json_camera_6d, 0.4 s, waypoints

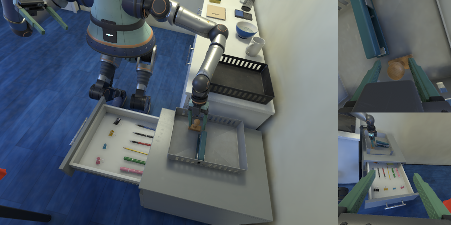R -424 -310 627, 68 73 9, -46 52 -72, 80. L 136 64 832, 3 79 61, -90 -24 37, 58. Camera 1343, 12 -57 -81
{"right": {"position": [-0.424, -0.310, 0.627], "rotation": [0.574, -0.446, -0.687, -0.458, 0.521, -0.721], "gripper": 0.080}, "left": {"position": [0.136, 0.064, 0.832], "rotation": [-0.438, 0.558, -0.705, -0.898, -0.244, 0.365], "gripper": 0.058}}

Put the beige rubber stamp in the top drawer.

{"right": {"position": [-0.424, -0.310, 0.627], "rotation": [0.574, -0.446, -0.687, -0.458, 0.521, -0.721], "gripper": 0.080}, "left": {"position": [0.135, 0.067, 0.835], "rotation": [-0.438, 0.557, -0.705, -0.898, -0.242, 0.367], "gripper": 0.018}}
